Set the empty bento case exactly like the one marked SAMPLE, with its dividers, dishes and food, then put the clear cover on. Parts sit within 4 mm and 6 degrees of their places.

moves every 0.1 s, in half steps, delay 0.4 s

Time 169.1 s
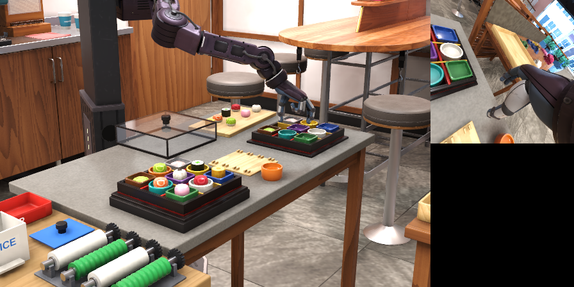C519 R554624650501600501599499486065t512501605i520578606m506579605r492534555l482533550e468559653

R462554441498510501500
R478558469
R494548490497502500500
R500530500
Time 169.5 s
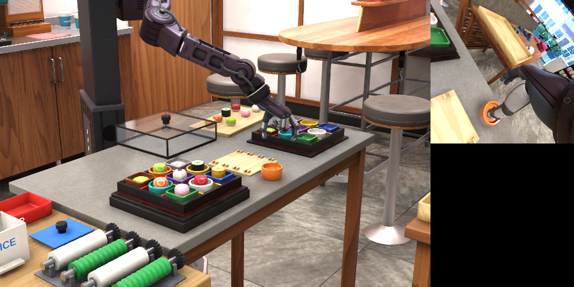C519 R541630628500600501597500475065t512501605i520578606m506579605r492534555l482533550e461558651

R501514504
hold
R500498503500500500500
hold
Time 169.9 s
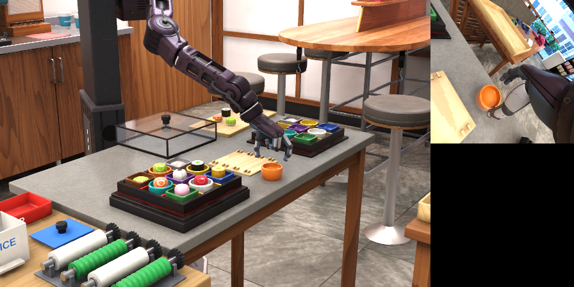C519 R537640622501600500596500472065t512501605i520578606m506579605r492534555l482533550e462564655

hold
hold
hold
R500498506
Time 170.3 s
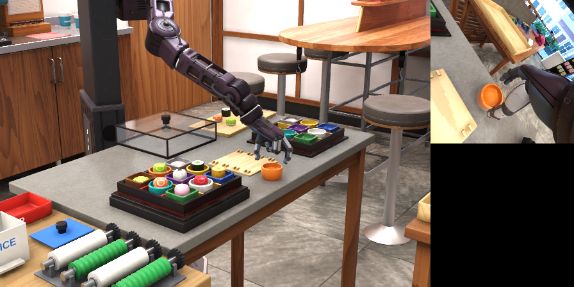C519 R537642622501600500596500472065t512501605i520578606m506579605r492534555l482533550e463566656

hold
R501498504
R501496504
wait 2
R501512504
